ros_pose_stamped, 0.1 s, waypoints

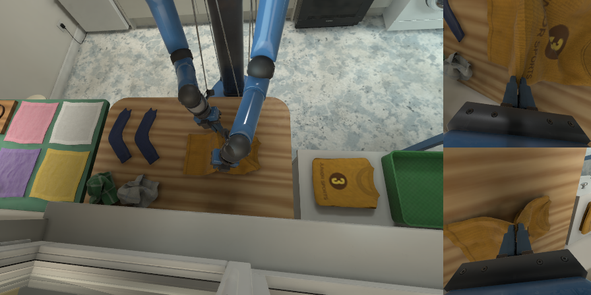R 485 -4 255, 14 33 -93, 1 94 34, 8. L 642 2 255, 5 -41 -91, 1 91 -41, 8. Base. Camera 821 124 1028, -31 -13 -94, -6 99 -12
right_pose: {position: {x: 0.4851, y: -0.0041, z: 0.2551}, orientation: {x: 0.017, y: 0.983, z: 0.169, w: 0.070}}
right_gripper: {position: 0.0079}
left_pose: {position: {x: 0.6421, y: 0.0024, z: 0.2550}, orientation: {x: -0.001, y: 0.978, z: -0.208, w: 0.025}}
left_gripper: {position: 0.0081}
base: {forward: 0.0000, left: 0.0000, turn_left: 0.000}

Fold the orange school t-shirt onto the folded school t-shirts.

right_pose: {position: {x: 0.4856, y: -0.0043, z: 0.2563}, orientation: {x: 0.017, y: 0.983, z: 0.169, w: 0.070}}
right_gripper: {position: 0.0071}
left_pose: {position: {x: 0.6423, y: 0.0027, z: 0.2561}, orientation: {x: -0.003, y: 0.979, z: -0.205, w: 0.021}}
left_gripper: {position: 0.0083}
base: {forward: 0.0000, left: 0.0002, turn_left: 0.000}
